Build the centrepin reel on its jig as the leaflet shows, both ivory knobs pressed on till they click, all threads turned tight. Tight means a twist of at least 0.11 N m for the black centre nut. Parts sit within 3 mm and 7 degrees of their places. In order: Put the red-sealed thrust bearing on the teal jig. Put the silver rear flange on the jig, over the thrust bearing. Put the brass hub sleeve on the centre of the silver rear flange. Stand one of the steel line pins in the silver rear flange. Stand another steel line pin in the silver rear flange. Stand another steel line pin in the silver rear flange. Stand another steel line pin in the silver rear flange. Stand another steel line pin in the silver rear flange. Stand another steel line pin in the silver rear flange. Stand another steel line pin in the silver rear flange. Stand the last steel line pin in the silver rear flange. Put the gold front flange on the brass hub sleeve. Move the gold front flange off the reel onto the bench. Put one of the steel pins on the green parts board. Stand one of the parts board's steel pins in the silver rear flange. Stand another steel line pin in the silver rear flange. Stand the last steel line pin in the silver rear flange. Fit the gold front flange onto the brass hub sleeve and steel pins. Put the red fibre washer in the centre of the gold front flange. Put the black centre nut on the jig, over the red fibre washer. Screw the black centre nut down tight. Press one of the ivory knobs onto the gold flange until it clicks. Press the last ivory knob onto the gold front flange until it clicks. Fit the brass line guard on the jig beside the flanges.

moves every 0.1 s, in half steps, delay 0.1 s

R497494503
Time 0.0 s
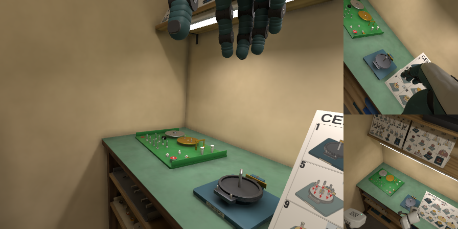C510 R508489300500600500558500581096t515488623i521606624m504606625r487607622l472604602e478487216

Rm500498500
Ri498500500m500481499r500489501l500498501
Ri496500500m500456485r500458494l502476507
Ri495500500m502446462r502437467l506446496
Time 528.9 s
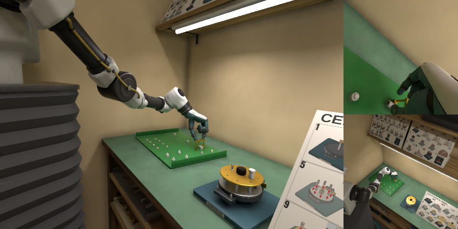C510 R534566466513596476594495533010t515529624i515564626m507544575r490540566l478539560e454505408

hold
hold
R498498499
R498502496
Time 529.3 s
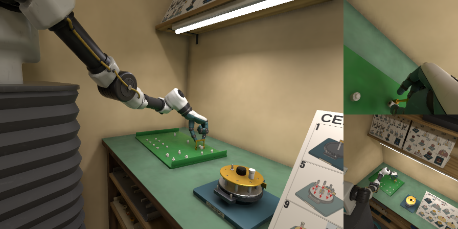C510 R534567466513596476594495533010t515529624i515564626m507544575r490540566l478539560e454505408

R499506494
R500508493
R500508493
R499508494
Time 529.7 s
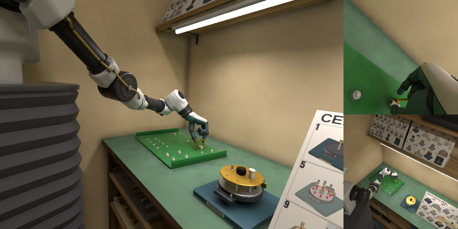C510 R534569465513596477594495533010t515529624i515564626m507544575r490540566l478539560e455506408

R499508494
R499508494
R499506494
R498508496
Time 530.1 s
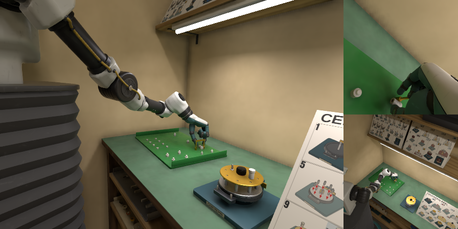C510 R534571464513596476594495533010t515529624i515564626m507544575r490540566l478539560e455506407

R498506496
R498506496
R498504499
R498504499
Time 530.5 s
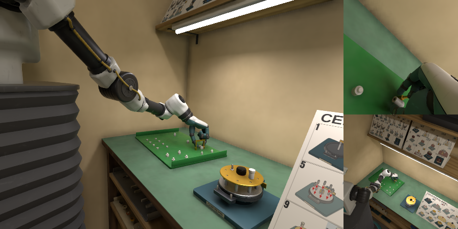C510 R534573464513596476594495533011t515528624i515564626m507544575r490540566l478539560e456506407

R498496499
R497496498t501501500
hold
hold
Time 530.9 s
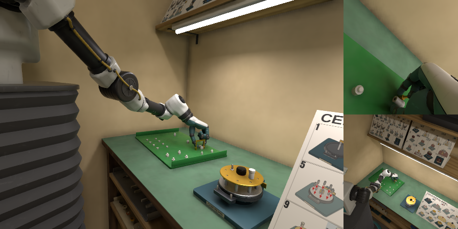C510 R534573464513596476594495533010t515528624i515564626m507544575r490540566l478539560e456506407

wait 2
R499498502498500506500
R499498502495500511500t500505500i500494500
R502496501496500509500i501494500
Rt500504500i501494500
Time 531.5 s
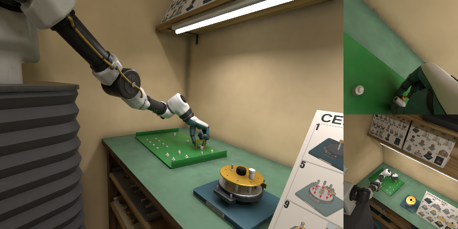C510 R535573464508596475594500533005t515532624i515560626m507544575r490540566l478539560e458502409

Rt500504500i501494500
Rt500504500i501494500
Rt500501500i500496499
Rt500505498i501492497m500500498r500500498l501500498
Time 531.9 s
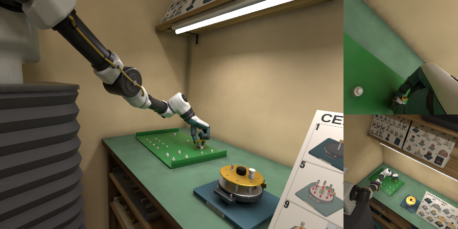C510 R535573464508596475595500533002t515534625i516558627m507544575r490540566l478539560e458502409

Rt501508497i502490496m500500497r500500497
R497498498t501509497m500500497r500500497l501500497
Rt501510497i501490497m500500497r500500497
Rm500500497r500500497l500500498
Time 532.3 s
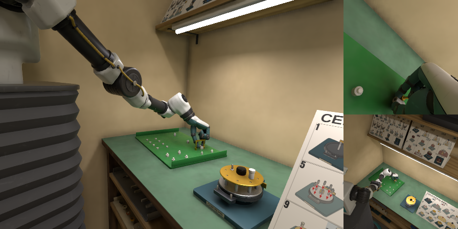C510 R535573464508596475595500533001t515534624i516556626m507544571r490540563l479539557e458502409

Rm500500497r500500497l500500498
hold
Rm500500497r500500497l500501498
R496496502
R493496507m500500497r500501497l500501498
R490494515
